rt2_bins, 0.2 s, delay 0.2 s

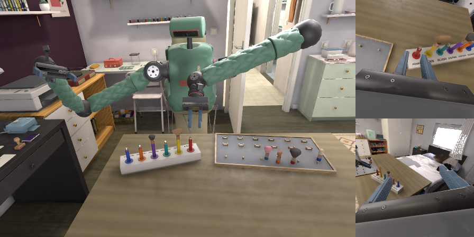R 665 -548 351, 74 67 -7, 64 -67 37, 110. L 711 -20 134, 76 -10 -64, -13 -99 0, 28. Base. Camera 1467 -62 555, -89 -3 -46, -1 100 -5

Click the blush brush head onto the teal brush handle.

0 128 127 128 128 128 128 0 129 166 123 128 127 134 178 128 128 128
